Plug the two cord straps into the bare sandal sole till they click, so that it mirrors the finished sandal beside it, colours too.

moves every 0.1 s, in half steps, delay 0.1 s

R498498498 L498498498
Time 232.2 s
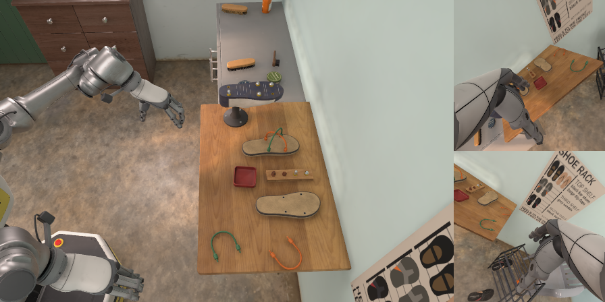C555 R434683290500600500600500491104t509490633i525612635m507613635r489613631e378665217 L445689412500600500400500509104t509510633i525388635m506387635r489387631e374686475

Ri499500500m500498500
Ri497500500m499479498r500489501
Ri494500500m498453484r499455493
Ri493500499m500443458r499437468
Rm501460454r500448443
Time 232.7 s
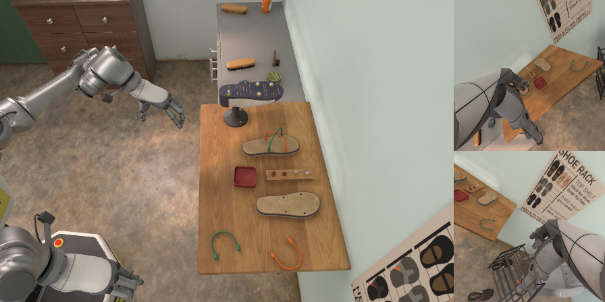C555 R434683290500600500600500491087t509490633i520612635m505575625r488580629e378665217 L445689412500600500400500509104t509510633i525388635m506387635r489387631e375686475

Rm502484468r500477451
Rr501496478
Rm500499493r501500493
Rr501501497
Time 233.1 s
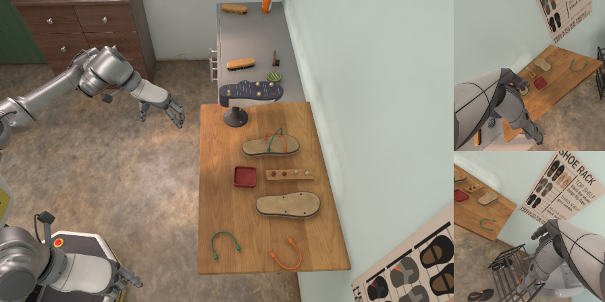C555 R434683290500600500600500491073t509490633i517612634m507547584r488543575e378665217 L445689412500600500400500510104t509510633i525388635m506387635r489387631e375686475

Rm500500497
B500506499
B499519497
B498535494
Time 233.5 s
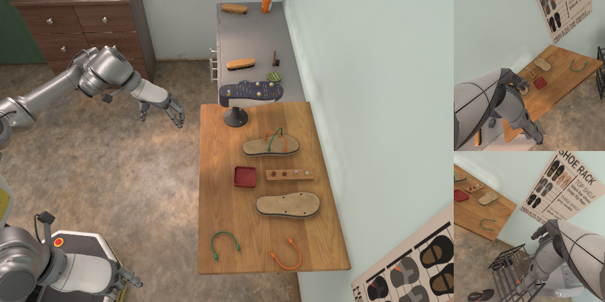C555 R434683290500600500600500490073t509490633i517612634m507547580r489544572e378665218 L445689412500600500400500510104t509510633i525388635m506387635r489387631e375686476

B498547492
B498552491
B498550492
B498542493
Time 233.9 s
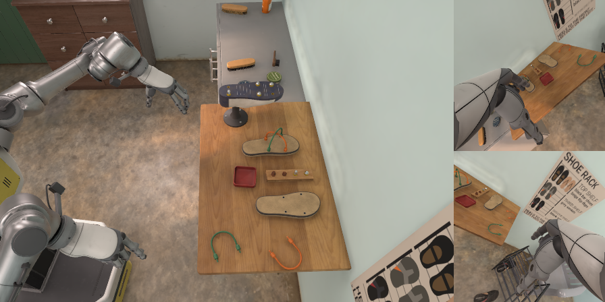C555 R434683308500600500599500488073t509490633i517612634m507547580r489544572e376664234 L448690430500600500401500512104t509510633i525388635m506387635r489387631e378686491

B499527495
B500512498
B505506498
B513510495
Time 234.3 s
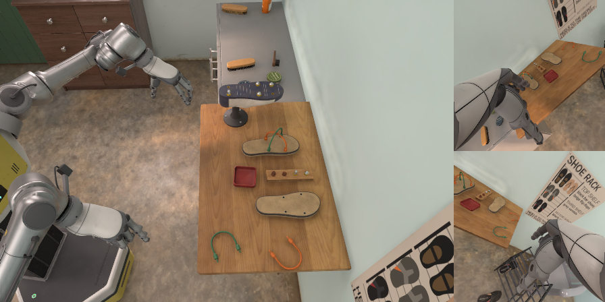C555 R434683316500600500599500487073t509490633i517612634m507547580r489544572e375665244 L450689437500600500401500513104t509510633i525388635m506387635r489387631e382686502

B522517491
B529524489
B537531486
B543536483
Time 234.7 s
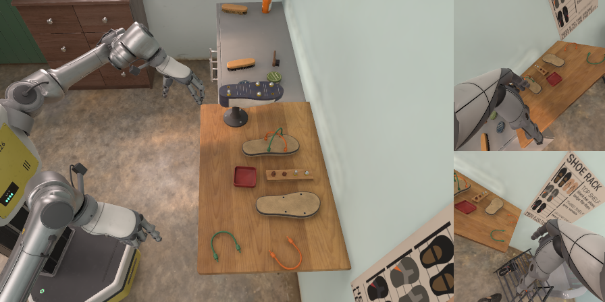C555 R444683318500600500599500484073t509490633i517612634m507547580r489544572e381665248 L462689439500600500401500516104t509510633i525388635m506387635r489387631e393686505

B548539481
B551541480
B554543479
B555545479
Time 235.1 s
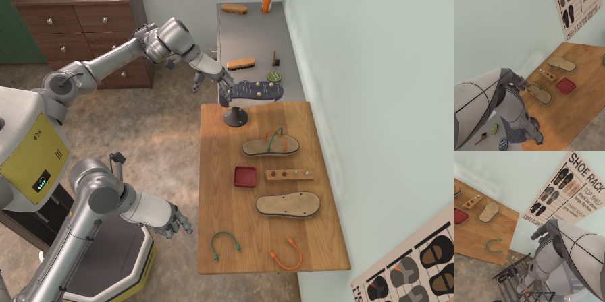C555 R463683323500600500598500479073t509490633i517612634m507547580r489544572e396665257 L488689443500600500402500521104t509510633i525388635m506387635r489387631e422686513

B555545479
B552542480
B549539481
B544536483
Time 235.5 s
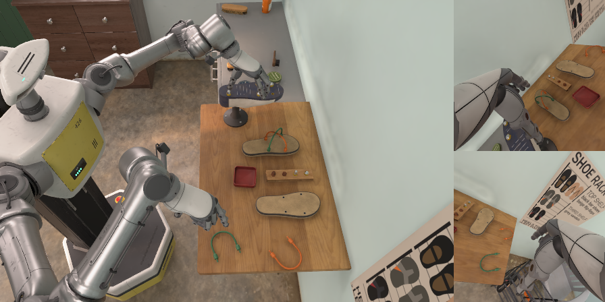C555 R487683329500600500596500473073t509490633i517612634m507547580r489544572e418665267 L521690446500600500404500528104t509510633i525388635m506387635r489387631e462686521

R494498497 B538532485
B531526487
B524520490
B516513494
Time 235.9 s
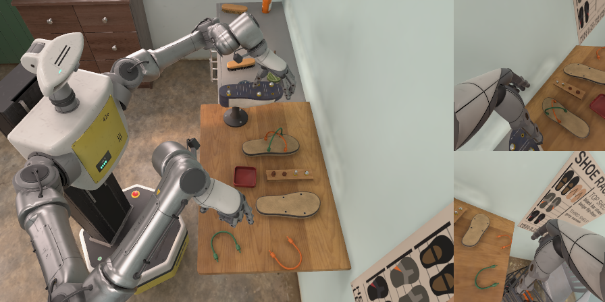C555 R499683331500600500595500469073t509490633i517612634m507547580r489544572e427664271 L537690447499600500405500531104t509510633i525388635m506387635r489387631e479686524

hold
hold
hold
hold
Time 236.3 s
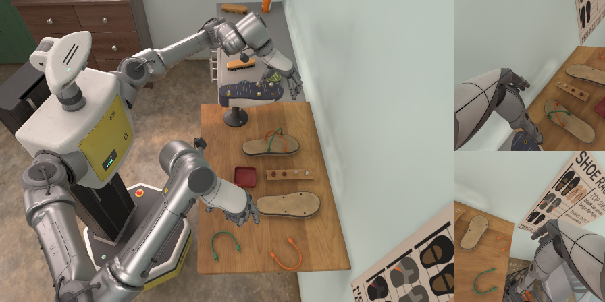C555 R501683330500600500595500468073t509490633i517612634m507547580r489544572e430664272 L540689446500600500405500532104t509510633i525388635m506387635r489387631e486685524

L502502502
hold
hold
hold
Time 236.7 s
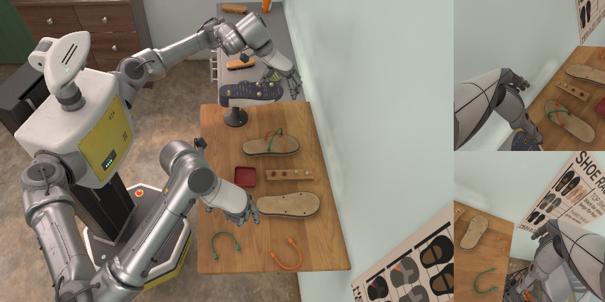C555 R502683331500600500595500468073t509490633i517612634m507547580r489544572e431665273 L540690447500600500405500532104t509510633i525388635m506387635r489387631e485686524

hold
hold
hold
hold
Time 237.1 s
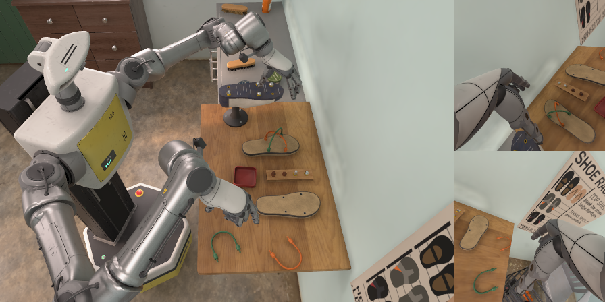C555 R502683330500600500595500468073t509490633i517612634m507547580r489544572e430665273 L540689447500600500405500532104t509510633i525388635m506387635r489387631e485686524

R498500502502500500500
R497504508508500501500
R494508521518500500500e500516496
R491514531528500501500e497522494
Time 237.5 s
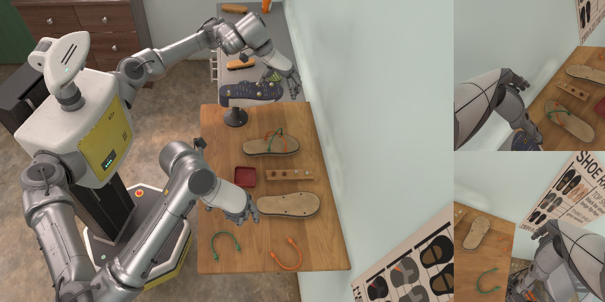C555 R501684333500600506595502469073t509490633i517612634m507547580r489544572e431666272 L540689447500600500405500532104t509510633i525388635m506387635r489387631e485686524

R488516543539502504500e495524492
R485514554549504507500e495534490
R480508564561506510500e493544489
R477500571574510515500e487548485
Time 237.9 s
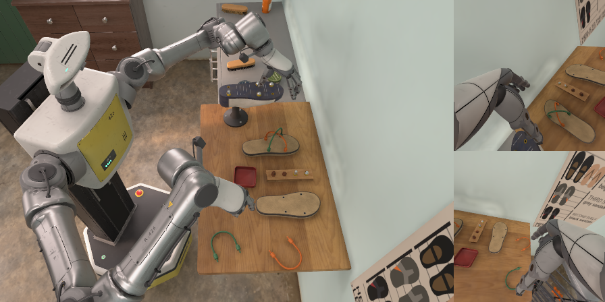C555 R499686343497594533594514469073t509490633i517612634m507547580r489544572e430670271 L540689447500600500405500532104t509510633i525388635m506387635r489387631e485686524

R473486573584514522500e487554487
R472466569593520529500e480562482
R474446561602526538500e478564484
R480426544611530548500e468570481
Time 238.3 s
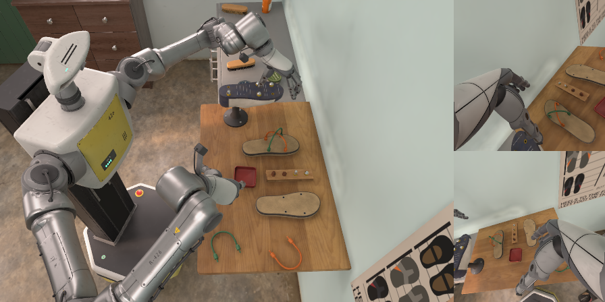C555 R494681361491557581585547477074t509490633i517612634m507547580r489544572e427680268 L540689447500600500405500532104t509510633i525388635m506387635r489387631e485686524

R492408517620532559500e468576485
R507396485625532570500e462576485
R526394451628532582500e467576491
R549398421631530590500e469570495
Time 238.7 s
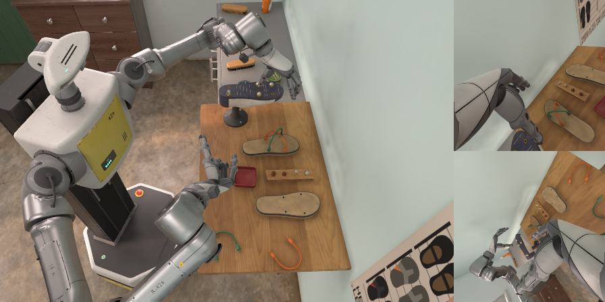C555 R496655361512465593547584526074t509490633i517612634m507547580r489544572e418695264 L540689446500600500405500532104t509510633i525388635m506387635r489387631e485685524

R569416397632524596500e478566500 L498500500
R588440385630518600500e488554505
R602468386628510604500e503544512
R615498399626504604500e520534518
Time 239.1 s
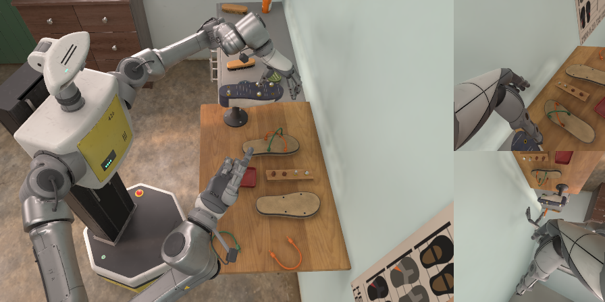C555 R512640340557430542507556583074t509490633i517612634m507547580r489544572e415703264 L540689446500600500405500532104t509510633i525388635m506387635r489387631e485686524

R623528418621500605500e534522523
R627558444614498604500e545516528
R625582466608498604500
R619604487602500605500
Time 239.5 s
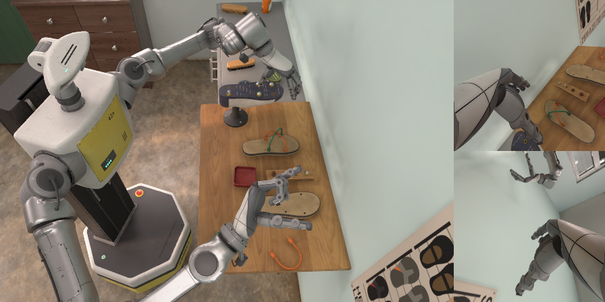C555 R540650322597476499494472596074t509490633i517612634m507547580r489544572e420706267 L540689446500600500405500532104t509510633i525388635m506387635r489387631e485686524

R604616496592504604500e558492537
R588624498582510601500e554486535
R566624494568514598500e551478533
R545618486555518595500e547474532
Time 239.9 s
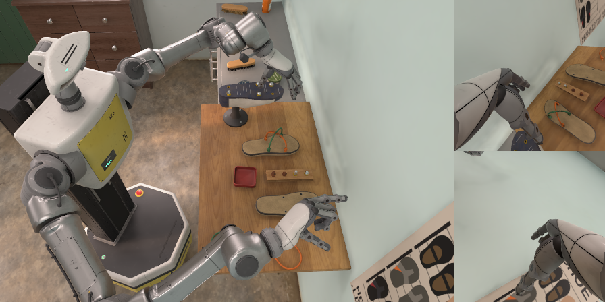C555 R563681320584555505543429556074t509490633i517612634m507547580r489544572e434703275 L540689447500600500405500532104t509510633i525388635m506387635r489387631e485686524

R520604482545518590500e541470528
R496588480536514585500e537466525
R476568482529506578500e532466523
R459550490525498570500e528470521
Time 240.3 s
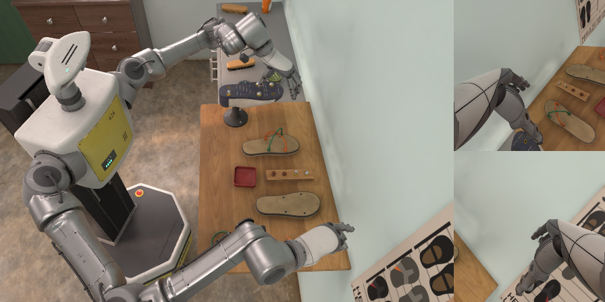C555 R563701317545588518581452534074t509490633i517612634m507547580r489544572e439699279 L540689447500600500405500532104t509510633i525388635m506387635r489387631e485686524

R450530499522492562500
R444514503519488552500
R442500507518484544500
R445492511518482538500
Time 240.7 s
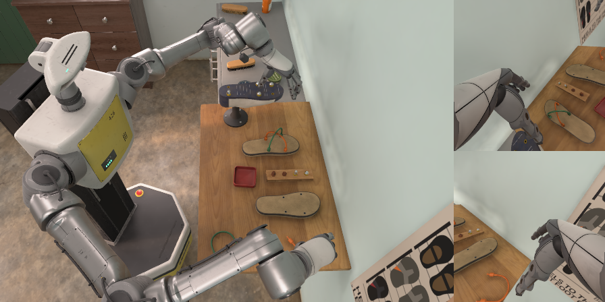C555 R550707319501593536592485535074t509490633i517612634m507547580r489544572e443692282 L540689447500600500405500532104t509510633i525388635m506387635r489387631e485686524

R451486513517482531500
R459484510514482525500
R465486507512484519500
R473486507509488513500
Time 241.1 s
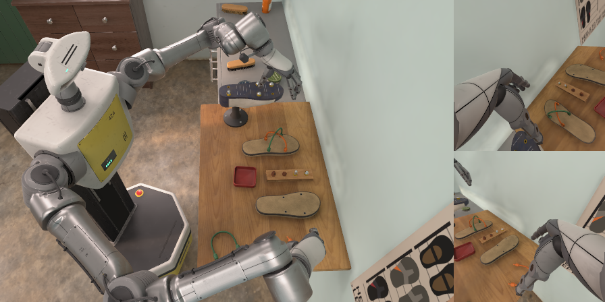C555 R541705321480587544589497545074t509490633i517612634m507547580r489544572e445689283 L540689447500600500405500532104t509510633i525388635m506387635r489387631e485686524

R482488504505492508500
R490494501
hold
hold
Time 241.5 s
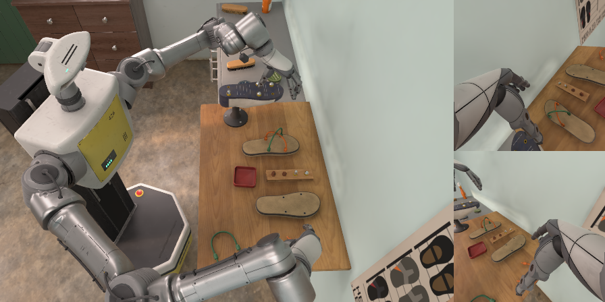C555 R538703322474585546587500549074t509490633i517612634m507547580r489544572e446688284 L540689447500600500405500532104t509510633i525388635m506387635r489387631e485686524

hold
hold
hold
R496498500
R494496501
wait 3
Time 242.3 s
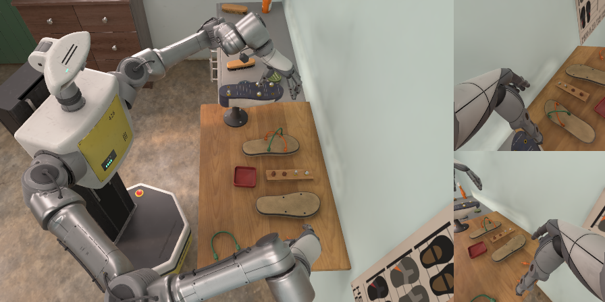C555 R538703322474585546587500549074t509490633i517612634m507547580r489544572e446688284 L540689447500600500405500532104t509510633i525388635m506387635r489387631e485686524

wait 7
R496520498t501504501i500492502
R496546498t501507501i499489502
R496576498t502510500i500487501
R496596498t502510500i500489500e492548499
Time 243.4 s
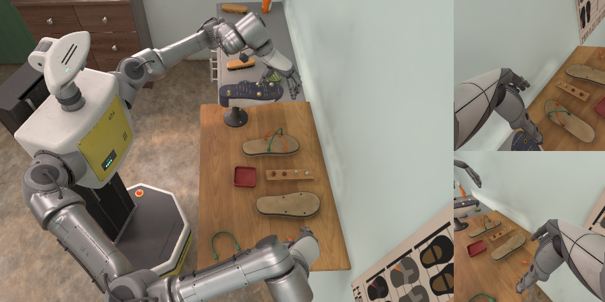C555 R538708322474585546587500549066t509494634i516605636m507547580r489544572e445691283 L540689447500600500405500532104t509510633i525388635m506387635r489387631e485686524

R496604498t502510500i500490496
R494602499t502510497i500490493
R494598499t502510493i500490490
R496592500t502510490i500491492
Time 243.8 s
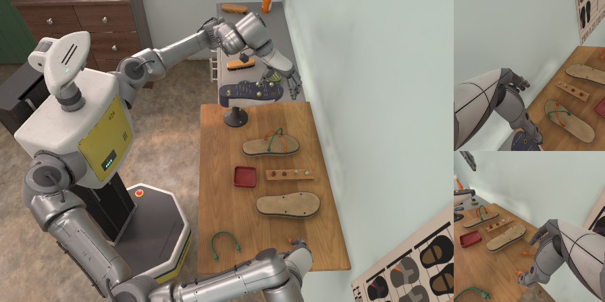C555 R537729322474585546587500549045t512507633i516589632m507547580r489544572e443702283 L540689447500600500405500532104t509510633i525388635m506387635r489387631e485686524

R498586500t502509491i500491495
R498580500t502510495i501491498
R496562500t502508498i501494500
R496540500t501506500i501495500
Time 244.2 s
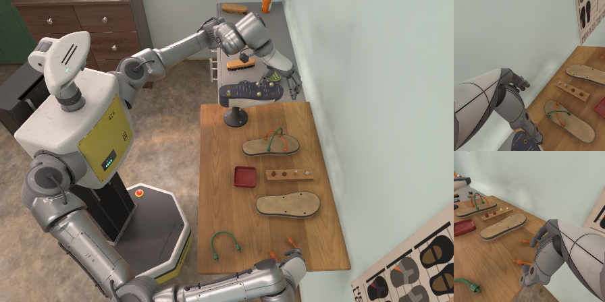C555 R537747322474585546587500549025t515520623i517577623m507547580r489544572e442711285 L540689447500600500405500532104t509510633i525388635m506387635r489387631e485686524

R496518500t501504500
R498506500t501504500i500497500
Rt500501499i500497499
Rt500507498i501490497m500500498r500500498
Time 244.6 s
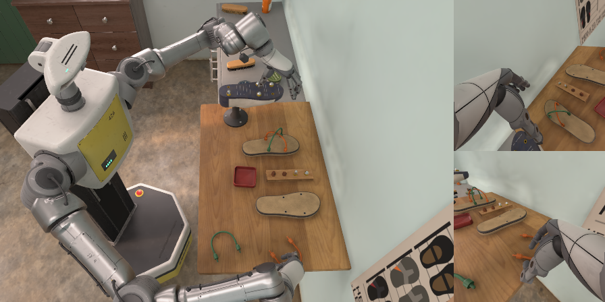C555 R537753322474585546587500549016t516527622i518572624m507547580r489544572e441714286 L540689447500600500405500532104t509510633i525388635m506387635r489387631e485686524

Rt500502500i500500501m500500501r500499500
Rt500505499i500497499m500500499r500500499
R496498500t500499501i499505501m500500501r500500501
R495508513
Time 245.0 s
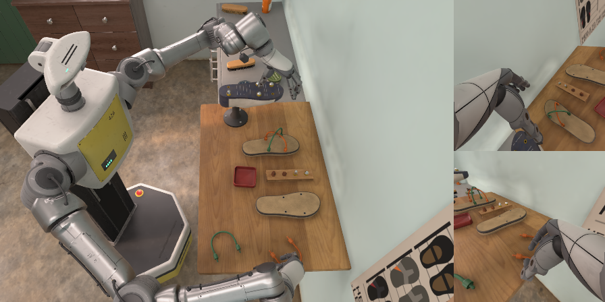C555 R537753322474585546587500549010t517531621i518569623m507547580r489543571e442714286 L540689447500600500405500532104t509510633i525388635m506387635r489387631e485686524

R492520525
R493530531e503516510
R493532527e499514508
R494530517
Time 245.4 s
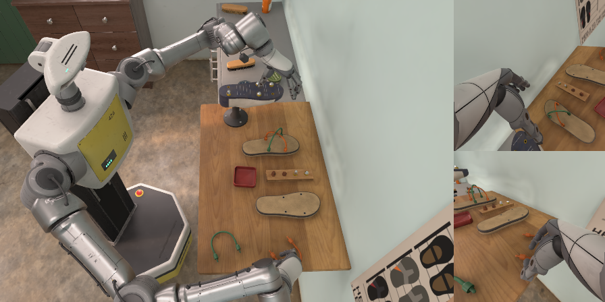C555 R537758327474585546587500549013t516530622i518572623m507547580r489544571e441717287 L540689447500600500405500532104t509510633i525388635m506387635r489387631e485686524

R495524507
R496512502
R496504500
hold
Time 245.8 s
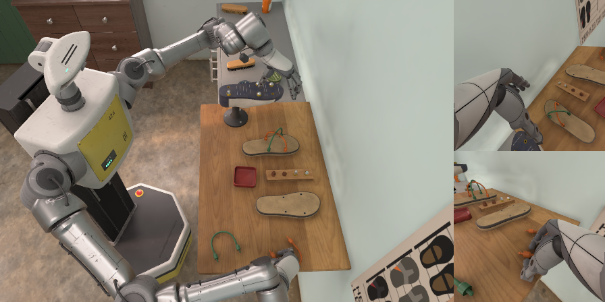C555 R536762328474585546587500549013t516530622i518572623m507547580r489544571e440719287 L540689447500600500405500532104t509510633i525388635m506387635r489387631e485686524

hold
R496500500t500503500i500497500
Rt501504500i501496500
Ri501496500
R496500500t500504500i500496500
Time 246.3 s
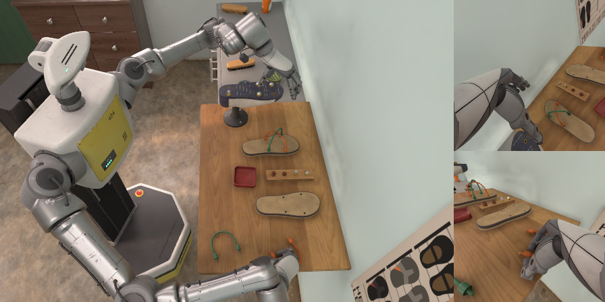C555 R536762329474585546587500549008t517533622i518569623m507547580r489544571e440719287 L540689447500600500405500532104t509510633i525388635m506387635r489387631e485686524

Rt501504501i500496501
Ri500496501
Rt501504500i501496500
Rt501505500i501495500
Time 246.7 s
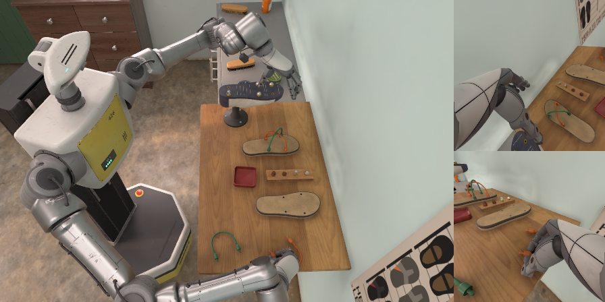C555 R536762329474585546587500549002t517537622i519565624m507547580r489544571e440719287 L540689447500600500405500532104t509510633i525388635m506387635r489387631e485686524

Rt500505499i500495498
Rt501514495i502486493m500500497r500500497
Rt502522489i504478486
Rt503525488i505477485m500500496r500500497
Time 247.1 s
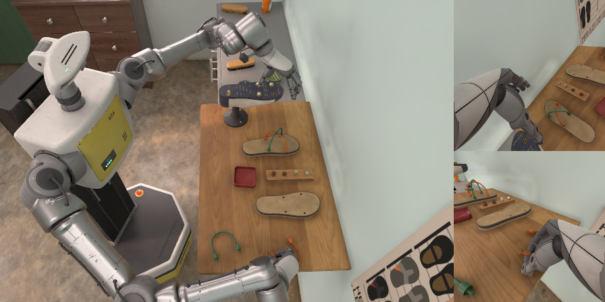C555 R536762329474585546587500549000t518540622i519563623m507547578r489544569e440719287 L540689447500600500405500532104t509510633i525388635m506387635r489387631e485686524

Rt502523489i504478487m500500497r500500497
R496496500t502517493i503484492m500500497r500500497
R498486500t501512496i502489495m500500497r500500497
R498474502498500498500t501512496m500500497r500501497
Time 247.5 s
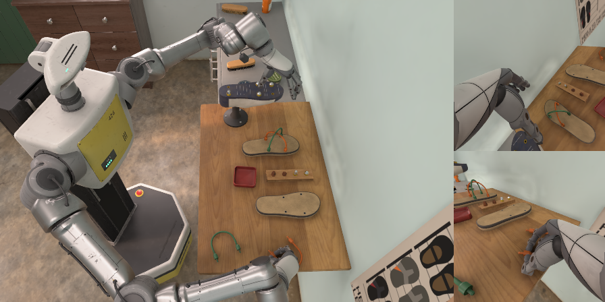C555 R536762329474585546587500549000t518539622i526561623m507547574r489544566e440719287 L540689447500600500405500532104t509510633i525388635m506387635r489387631e485686524

R501462508491498491500t502512495m500500497r500501497
R502454516482498484500
R502448524478496480500i500490495m500500497r500501497
R500446526476496478500t502514495i500489495m500501497
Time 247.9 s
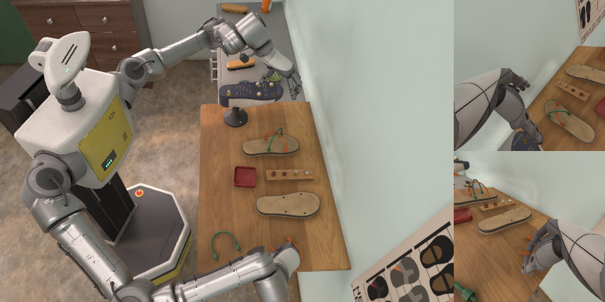C555 R537755331480590538587498550000t518539622i520562623m507547571r489545563e439717285 L540689447500600500405500532104t509510633i525388635m506387635r489387631e485686524

R500450524476496478500t503516493i502486493r500501498
R500456522478496480500t503519492i503484492m500501499r500501499
R502466516485496485500t503521490i503481489
R501476512489498489500t504523489i503479488
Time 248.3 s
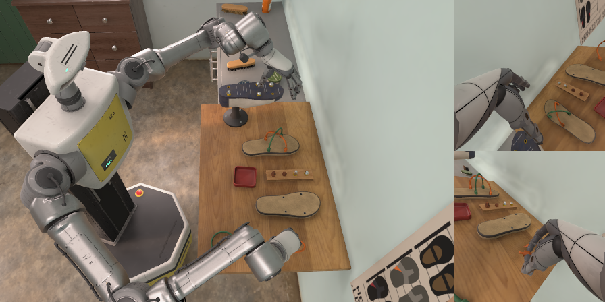C555 R538745335493597522584494553000t518540622i520562623m507548568r489546560e438712282 L540689447500600500405500532104t509510633i525388635m506387635r489387631e485686524

R499488506t503522489i503480488
Rt503517493i502485493m500501499r500501499
Rt502512495i501490495
hold
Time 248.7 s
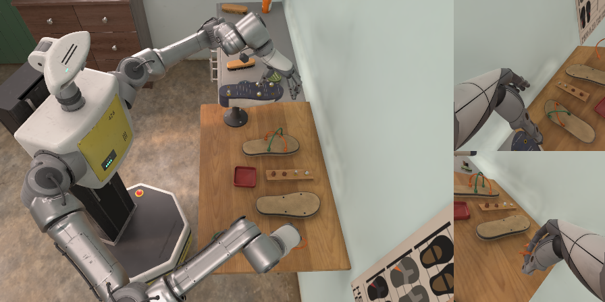C555 R539743336496598518584493554000t518540622i520562624m507549567r489547559e439711282 L540689447500600500405500532104t509510633i525388635m506387635r489387631e485686524

hold
Rr500499501
hold
hold
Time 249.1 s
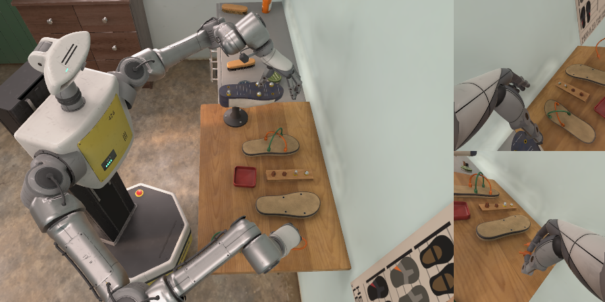C555 R539743336496598518584493554000t518540622i519563623m507549567r489547560e439711282 L540689447500600500405500532104t509510633i525388635m506387635r489387631e485686524

R498480500493498495500
R496462502487498489500
R497450510480498484500
R500452518476496478500
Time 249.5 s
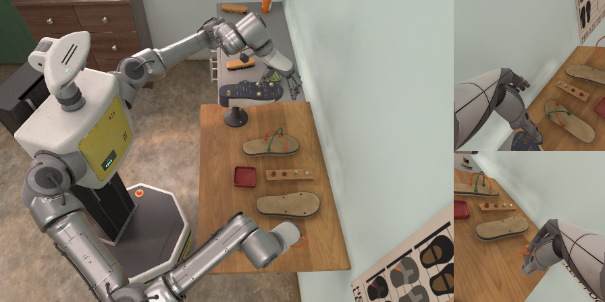C555 R539739336501599512583493555000t518540622i519563623m507549567r489546560e439709281 L540689447500600500405500532104t509510633i525388635m506387635r489387631e485686524

R505472530474496476500t503514494i503487494m500500501
R510494537474496476500i502488494
R512506543474496476500t502513494e520506522
R512506543474496476500t502512495i501489495
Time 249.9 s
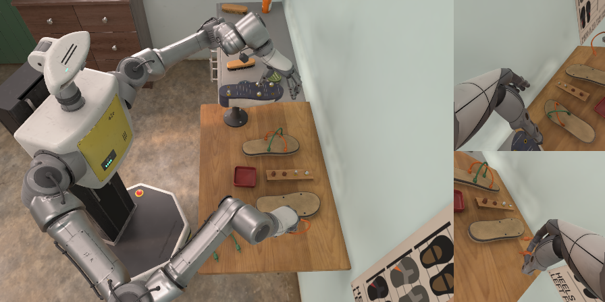C555 R541734342517598493580490559000t518540622i519562623m507549568r489546560e441707282 L540689447500600500405500532104t509510633i525388635m506387635r489387631e485686524

R510508543474494476500
R510508541472494477500t502514494i502487494
R510508543472496477500t502512495i502489495
R510508543473496474500
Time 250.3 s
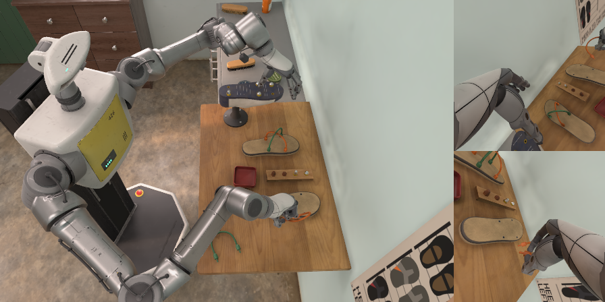C555 R545736350533591475576490564000t518540622i519563624m507549568r489546560e445709288 L540689447500600500405500532104t509510633i525388635m506387635r489387631e485686524

R510510543473496474500t502514494i502487493
R512510541474496476500t503517493i503484492
R512508541474496476500t503519491i504482490
R512508541471496475500t502514494i502487494m500500499r500501499
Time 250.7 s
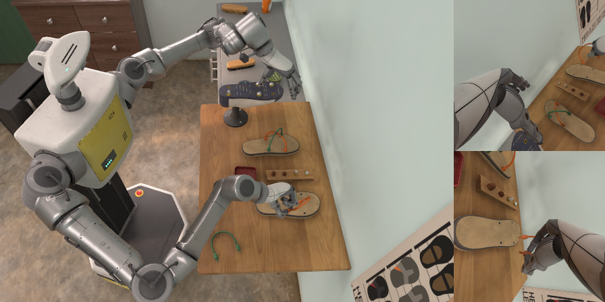C555 R549738358548578460573490568000t518540622i519562623m507549568r489546560e449714295 L540689447500600500405500532104t509510633i525388635m506387635r489387631e485686524

R512510541471496475500
R512510541474496476500t503517493i503485492
R510510539474494478500t503519491i504482490r500500501
R509512533476496480500t503518492i504483491
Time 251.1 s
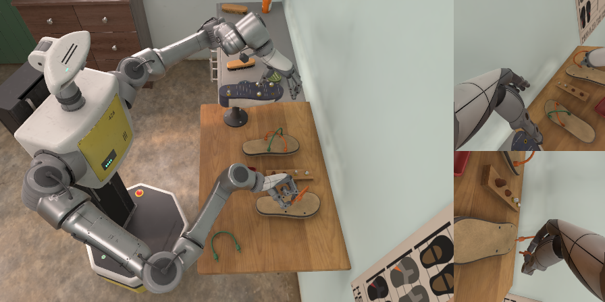C555 R552739367561559448569492572000t518540622i519562623m507549567r489547559e453719304 L540689447500600500405500532104t509510633i525388635m506387635r489387631e485686524

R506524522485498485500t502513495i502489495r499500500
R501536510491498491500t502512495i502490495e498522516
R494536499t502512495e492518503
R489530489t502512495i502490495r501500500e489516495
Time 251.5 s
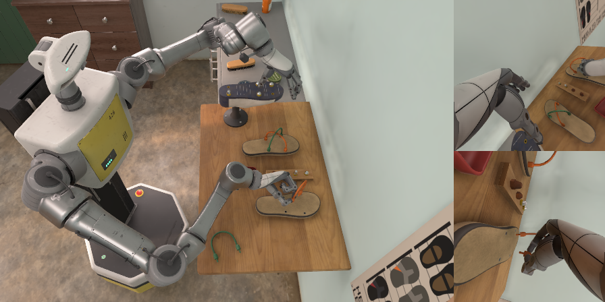C555 R554745371567547443567494574000t518540622i519562624m507549567r488547560e453724309 L540689447500600500405500532104t509510633i525388635m506387635r489387631e485685524

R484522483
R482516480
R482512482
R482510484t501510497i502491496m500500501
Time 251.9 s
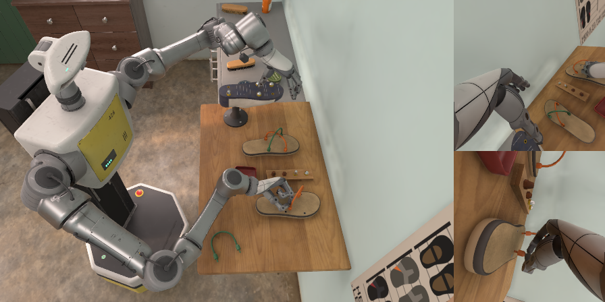C555 R551749368567547443567493574000t519545620i520557621m507549567r489547560e451726307 L540689447500600500405500532104t509510633i525388635m506387635r489387631e485686524

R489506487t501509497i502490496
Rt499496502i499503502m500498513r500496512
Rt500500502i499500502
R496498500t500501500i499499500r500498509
